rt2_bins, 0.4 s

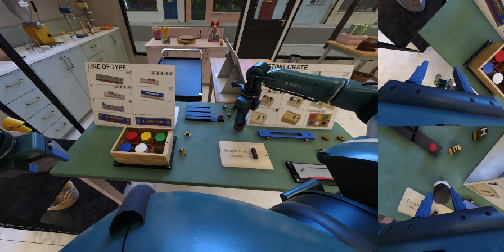R 435 -389 84, -1 0 -100, 38 -92 0, 43. L 397 292 149, 31 6 -95, 17 -99 0, 62. Base. Head -19 46. Camera 106 -26 476, 66 -23 -72, -32 -95 0

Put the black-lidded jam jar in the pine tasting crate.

0 126 161 179 128 128 128 179 128 128 128 128 128 128 112 128 128 128 128 128
